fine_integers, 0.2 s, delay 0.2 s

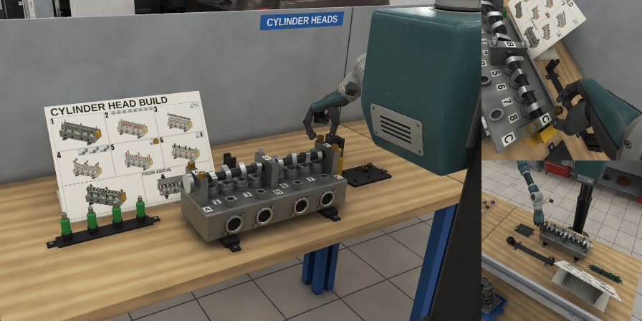R 508 -147 177, 1 1 -100, 83 56 1, 30, tips 15 24 124, 24 69 125, 6 69 125, -10 40 66, -21 39 60. Base. Camera -423 636 640, 79 -45 -42, -48 -87 3
50770,-14744,17672,14707,27722,133,3026,1501,2383,12440,2371,6919,12538,583,6898,12509,-1004,4031,6612,-2140,3925,5973,0,0,0

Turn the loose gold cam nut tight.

50711,-15003,17713,15132,27514,148,1963,1501,2883,12440,2371,6419,12538,583,6398,12509,-1014,4078,6532,-2072,3949,5904,-3,-13,-3
